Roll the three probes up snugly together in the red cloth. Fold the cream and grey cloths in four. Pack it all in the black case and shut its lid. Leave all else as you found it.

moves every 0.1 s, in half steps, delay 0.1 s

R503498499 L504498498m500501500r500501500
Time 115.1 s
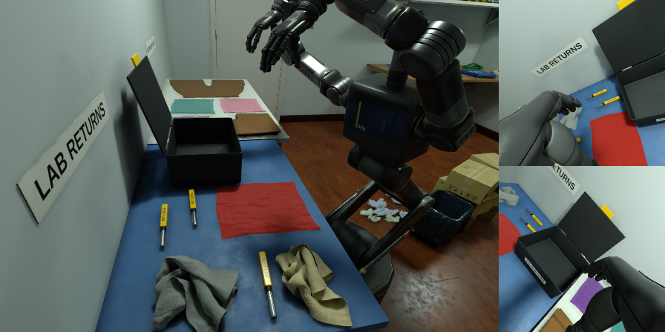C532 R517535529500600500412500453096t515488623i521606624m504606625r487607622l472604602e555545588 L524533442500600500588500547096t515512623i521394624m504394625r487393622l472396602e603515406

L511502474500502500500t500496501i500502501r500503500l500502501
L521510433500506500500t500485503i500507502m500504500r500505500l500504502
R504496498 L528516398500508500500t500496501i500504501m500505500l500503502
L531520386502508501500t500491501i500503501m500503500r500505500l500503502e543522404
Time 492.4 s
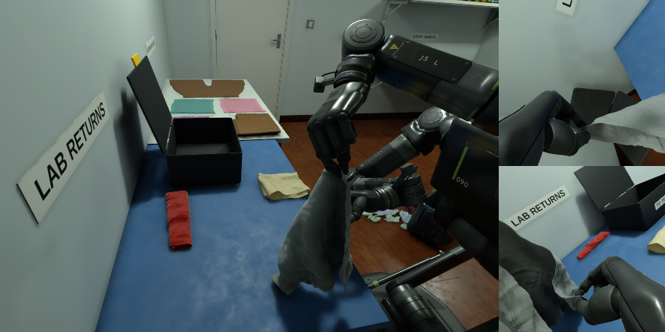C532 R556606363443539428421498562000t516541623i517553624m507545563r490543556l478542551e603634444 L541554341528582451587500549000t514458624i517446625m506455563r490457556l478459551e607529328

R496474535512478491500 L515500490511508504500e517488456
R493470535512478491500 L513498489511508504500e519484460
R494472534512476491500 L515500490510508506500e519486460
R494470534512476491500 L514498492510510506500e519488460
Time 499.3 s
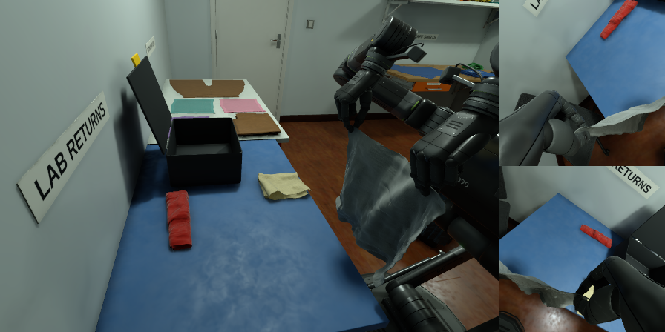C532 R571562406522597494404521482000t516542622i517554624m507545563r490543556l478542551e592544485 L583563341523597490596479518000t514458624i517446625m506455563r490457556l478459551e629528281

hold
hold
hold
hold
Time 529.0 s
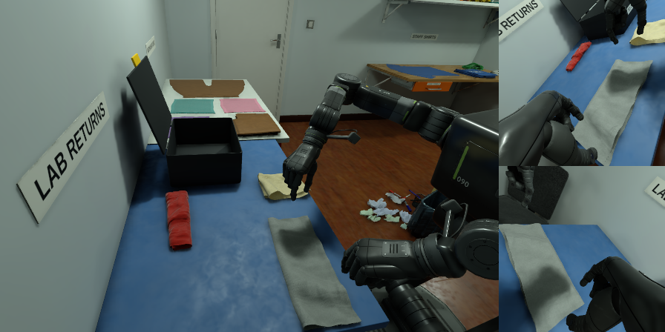C532 R542611396502599488431493428032t515514624i515579626m506543574r490540566l479539560e591560491 L562611332497599512590508457032t515486625i515421626m506457574r490460566l479461560e641548262

R486508464503474499500t500499500i500502500 L498508531497526501500t500502500
R486508464503474499500t500499500 L498508531498526499500
R486508464503476499500t500498500 L497508528497524498500t500502500i500499500
R486510464501476498500 L494508529496524500500
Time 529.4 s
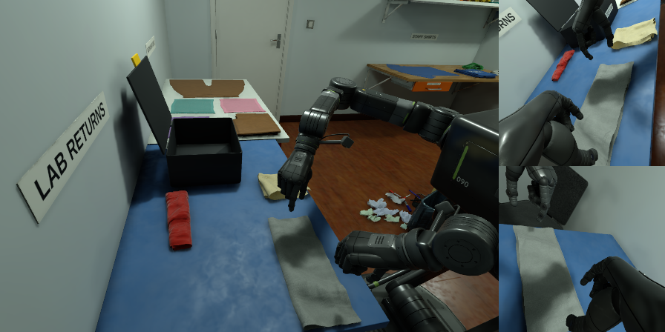C532 R538613389505599490445495417034t515513624i515581626m506543574r490540566l479539560e586562483 L561614338500600510581506442034t515487625i515419626m506457574r490460566l479461560e635550265

R486508464501474498500i500502500 L496508530496526500500i500498500
R486510464503474499500 L496508530497526501500t500501500
R486508461503474499500t500498500e476512446 L497510528497526498500t500502500
R487510462503476499500 L497510528497524498500e470512519
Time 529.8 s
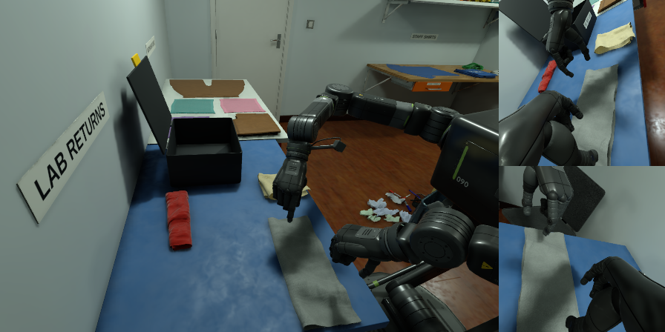C532 R535615382508599493460496408036t515512624i515582626m506543574r490540566l479539560e581566475 L560616343502600507570504428036t515488625i515418626m506457574r490460566l479461560e629552268

R486508464503476499500 L496510530497524498500e468510523
R491510469501476498500 L496510530497524501500e472512520
R496514472501478498500 L495514527497524501500i500499500
R500516472500478500500 L495516525499522502500
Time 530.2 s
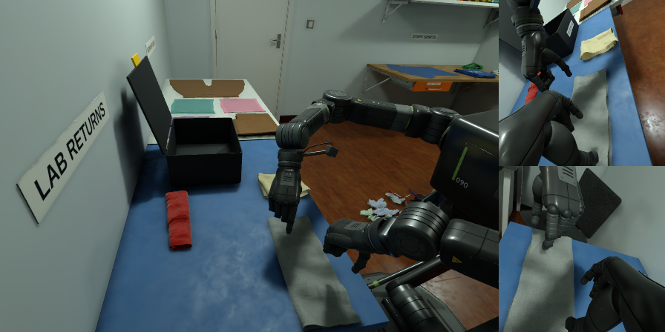C532 R533618375510599496476499403038t514510624i515583626m506543574r490540566l479539560e577569464 L559618349504600504557501418038t514490625i515417626m506457574r490460566l479461560e623555272

R503518472502478501500 L495518525499520502500
R502518473502478501500 L495518525499520502500
R502516473501480498500i500501500 L494516526497522501500
R501518475501480498500 L495518525497522501500t501495499i501505499m500500499r500500499l500500499
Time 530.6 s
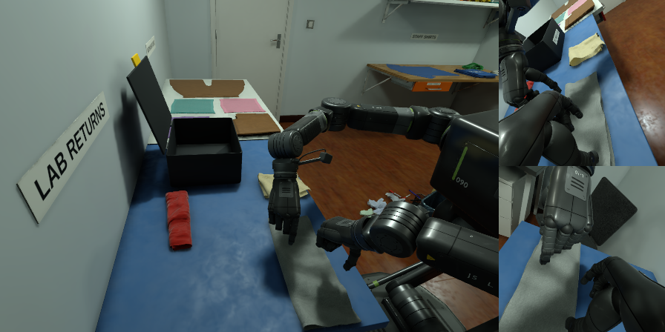C532 R533621370511599498491499400038t514510624i515583626m506543574r490540566l479539560e575572456 L558622354503600502544501410039t515490625i515417626m506457574r490460566l479461560e618559276

R499516474500480500500 L494516526499520502500t501498500i501502500
R502516473502478501500 L495516525499520502500t500502500i500498500m500499500r499500500l501500500
R502516473502478501500 L495516527499522502500m500500501
R502518473503478499500t500499500 L496516526497522501500
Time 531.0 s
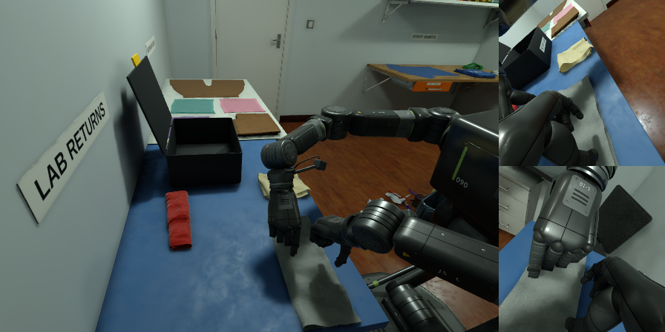C532 R532625365511599500505500400039t515510624i515584626m506543574r490540566l479539560e574576446 L556625358503600501531500405036t515488625i515418626m506456574r490460566l479461559e613563280

R501516475501480498500 L495516525496520502500e478512529
R503510483 L497510517
L500504507500506500500
hold
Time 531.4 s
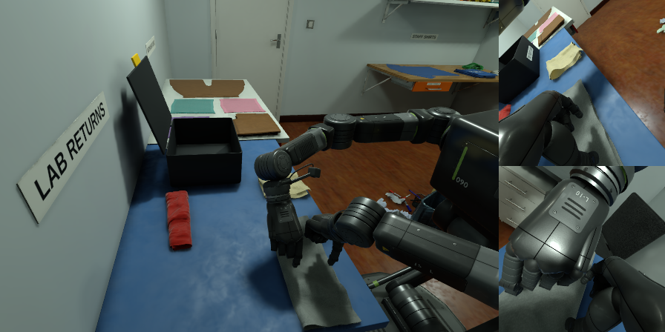C532 R532629360512599503518501402039t515509625i515584626m506543574r490540566l479539560e574578435 L555629363502600499518498402039t515491625i515416626m506456575r490460566l479461560e609566285

hold
hold
hold
R500504500 L502506501
R500512500 L502512501
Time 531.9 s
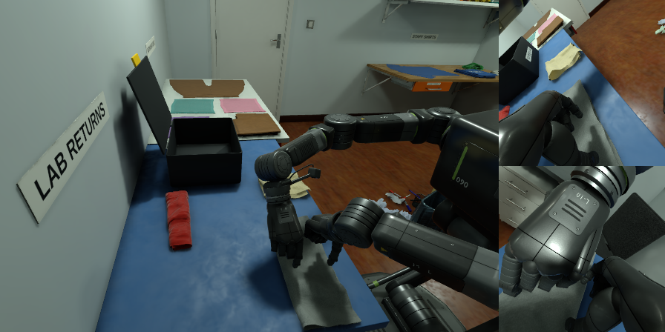C532 R532629360512599503518501402039t515509625i515584626m506543574r490540566l479539560e574578435 L555629363502600499517499402039t515491625i515416626m506456575r490460566l479461560e609566285

R500518500 L503518502
R503520499 L503518502
R503518499 L504520500
R503518499 L504518500
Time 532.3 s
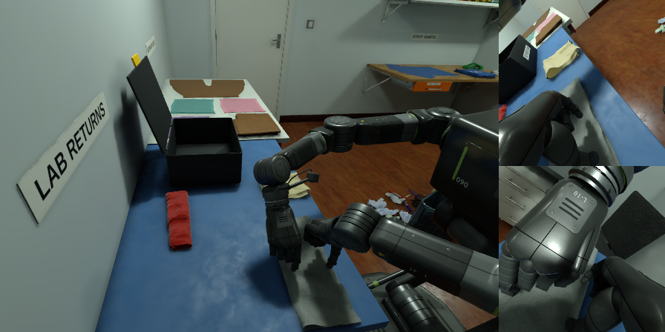C532 R532633360512599503518501402039t515509625i515584626m506543574r490540566l479539560e574580434 L555633363502600499518499402039t515491625i515416626m506456575r490460566l479461560e609568286

R500516500 L503518499
R502518501 L503516502
R502510501 L502510501
hold
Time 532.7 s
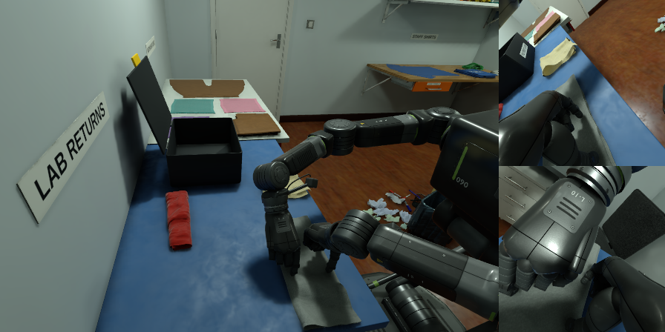C532 R532636359512599503518501402039t515509625i515584626m506543574r490540566l479539560e575582433 L555637363502600499517499402039t515491625i515416626m506456575r490460566l479461560e609571286

L502498501
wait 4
R502498504
hold
hold
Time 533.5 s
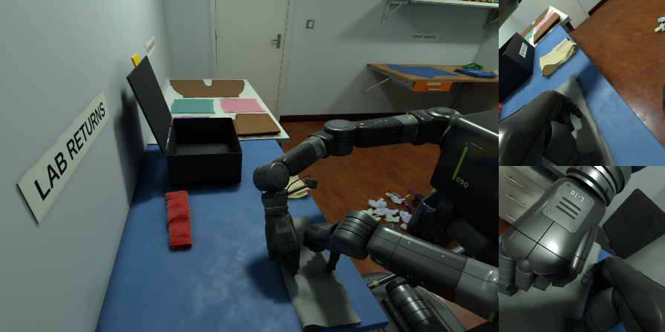C532 R532636359512599503518501402039t515509625i515584626m506543574r490540566l479539560e575582433 L555637363502600499517499402039t515491625i515416626m506456575r490460566l479461560e609571286

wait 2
R504500500 L502500501
R504504500 L502504501
R503506502 L502506501
R503506502 L502506501
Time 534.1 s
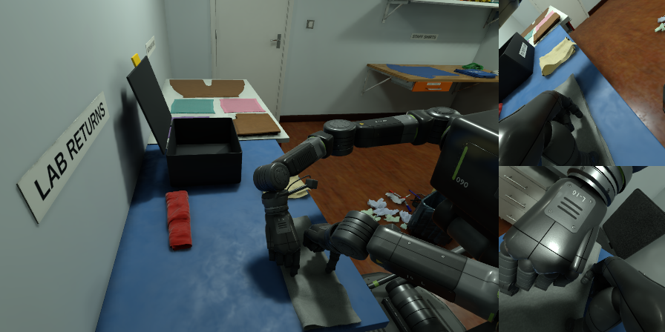C532 R532637359512599503518501402039t515509625i515584626m506543574r490540566l479539560e575583434 L555637363502600499518499402039t515491625i515416626m506456575r490460566l479461560e609571286

R503504502 L502506501
R503506502 L502508501
Li500499500
hold
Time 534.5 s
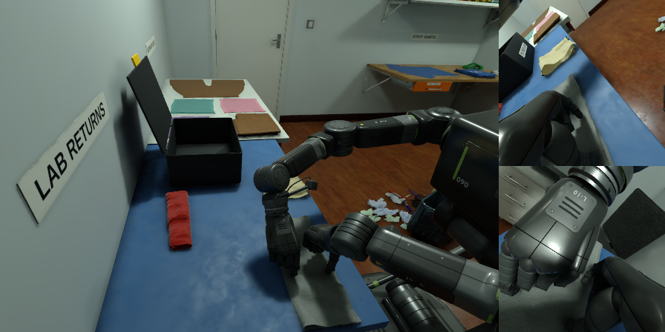C532 R532638360512599503518500402039t515509625i515584626m506543574r490540566l479539560e575583434 L555638363502600500518499402039t515491625i515417625m506456575r490460566l479461560e609572286

R502506501i500501499 Li500498500
hold
R503506502i501501500
hold
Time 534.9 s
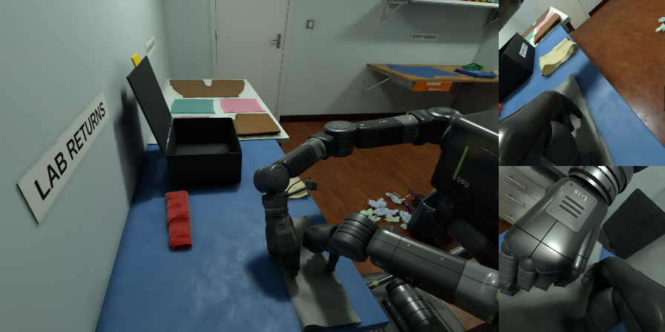C532 R532638359512599502518500402040t515509624i515584625m506543574r490540566l479539560e575584434 L555638363502600500518500402040t515491625i515417625m506456575r490460566l479461560e609572286

Rt501501500 Li500497500
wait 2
Rt500503500i500497500 Lt500498500i500502500
Rt500510500i500490500m500500498r500500498l500500498 Lt500491500i500510500m500500498r500500498l500500499
Rt501516499i501483499m500500497r500500497 Lt501484499i501516499m500500497r501500497l500500497
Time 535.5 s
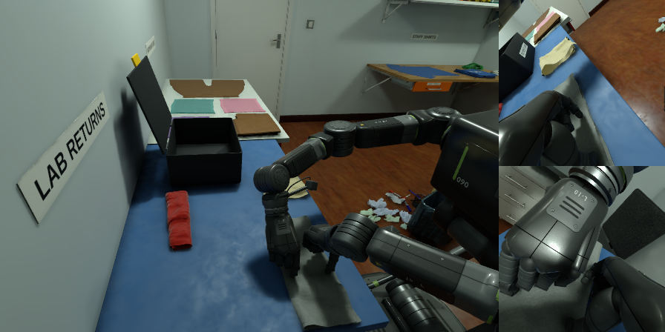C532 R532638360512599502518500402039t515510624i515584625m506543574r490540566l479539560e575584434 L555638363502600500518500402039t515491625i515417625m506456575r490460566l479461560e609572286

Rt501517498i502482498m500500497r500500497l501500497 L503506499t501483498i502518498m500500497l501500497
Rt500513498i501487498m500500497r500500497 Lt501486498i502515498m500500497r500500497
Rt500506499i500494499m500500497r500500497l501501497 Lt500493499i500507499m500500497r500500497l501499497
Rt499502500i499499500r500500498l500500499 Lt500498500i500502500r500500498l500500498
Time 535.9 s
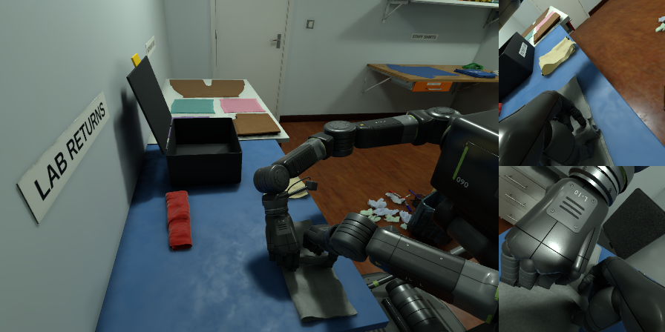C532 R532638360512599503518501402013t516527623i516566623m506543570r490540562l479539556e575584434 L555638363502600500518499402013t516473623i517435624m506456571r490460562l479461556e609572286

Rt499495501i499506501m500500502r500500501l500500501 Lt500505501i499494501m500500501r500500501l500500501
R502504501t499489502i499513502m500500502r500501503l500499502 Lt500512501i499487502m500501503l500500504
Rt499487502i499514502m500500502r500501504l500499503 Lt499513501i498485502m500500505r500500502
Rt499487501i499513501m500500502r500500502l500500502 Lt499512501i499485501m500500502r500500502
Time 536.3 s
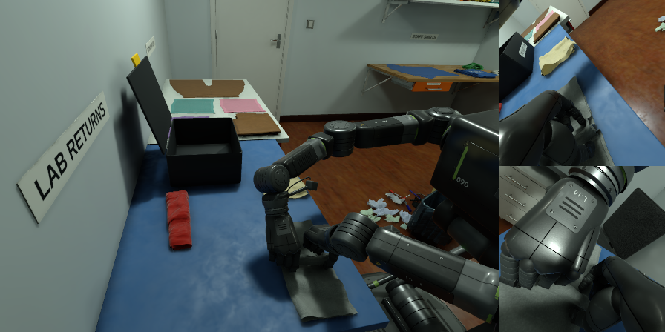C532 R532638359512599503518501402020t516522624i516571624m506543571r490541563l479539557e575583434 L555638363502600499518499402021t516479624i516430624m506457572r490460563l479461558e609572286

Rt499490500i499511501m500500504r500500502l500500502 Lt499508501i499487501m500499502r500500502l500500502
Rt500492500i500509501r500499501 Lt500503500i499489500
Lr500500502
Ri500506500 Li500494500
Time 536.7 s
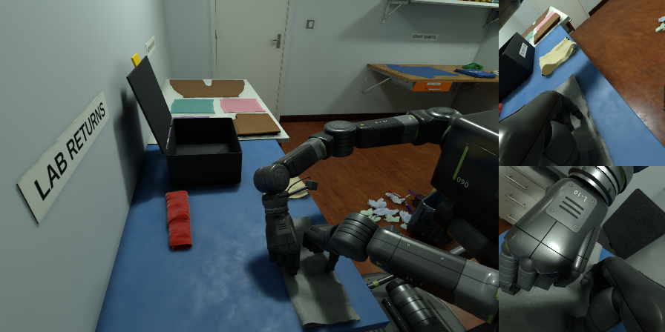C532 R532638360512599502518500402036t515510625i515580626m506543574r490540566l478539559e575583434 L555638363502600500518499402036t515488624i515418625m506456574r490460565l479461560e609572286

Rt500501500i500502500 L503506499i500497500
Rt500510499i500493499m500500498r500500499l500501499 Lt501493500i501505501m500500499r500499500l500500499
R503506502t501517498i501485498m500500497r500500497l501501498 Lt501487499i501513500m500500497r500500498l500500497
R503504502t501520497i501481497m500500497l501501497 Lt501481497i502519498r500500497
Rt501514498i501486498m500500497r500500497 L503508499t501485497i502518497m500500497l501500497
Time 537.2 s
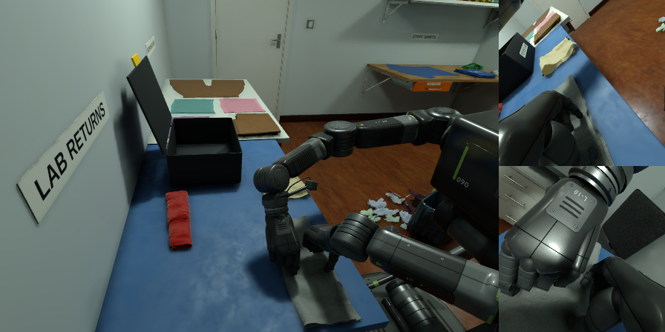C532 R532638359512599502518500402027t515517624i515576625m506543573r490540565l479539558e575584434 L555638363502600500518500402030t515482624i515419626m506456573r491460566l479461559e609572286

R502504501t500506500i500495500 Lt500491499i501511498m500500497r500500497l501499497
Rt499495501i499505501m500500501r500500501l500500501 Lt500498501i500502501m500500497r500500497
Rt499488502i499512502r500500502 Lt499502501i499499501m500500497l500500498
Rt499486502i499514502m500500502r500500502l500500502 L503506499m500500497r499500497l500500498
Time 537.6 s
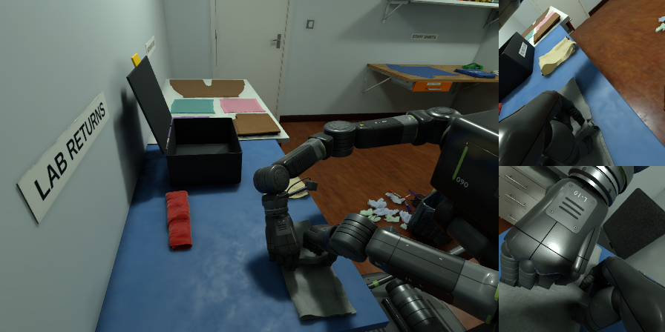C532 R532638359512599503518501402010t516529623i516564623m506543570r490540562l479540556e575584434 L555638363502600500518499402008t516468622i516435623m506456569r491460562l479460555e609572286

Rt499487502i499514502m500500502r500500502l500500502 L503508499t499502501i499499501r499499498l500499499
Rt499490501i499511501m500500503r500500502 Li500498501m500500501r499498500
Rt499493500i499509501 Lt500502501i500497501l500500502
Ri499507500l500499501 Lt500501501m500500503r500500502
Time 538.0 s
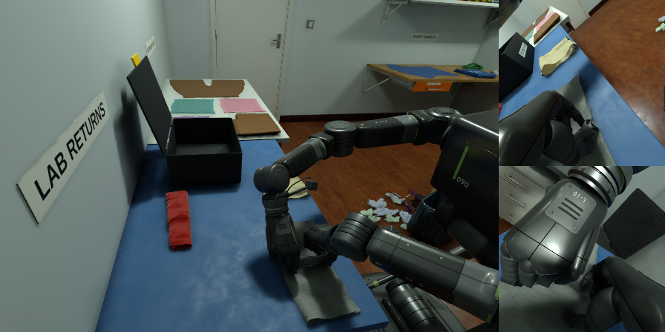C532 R532638360512599503518500402030t515515625i515577625m506543573r490540565l479540559e575583434 L555638363502600500518499402009t515470623i516436624m506456567r490459559l479459553e609572286

Ri500506500 Lt500502501i499497501m500500503r500500502l500501503
Lm500500503r500500502
Rt500503500i500498500 Lt500503500i499496501r500500502
Rt501511499i501490499m500500498r500501499l501501498 Lt500507501i499493501m500500502r500500502l501500501
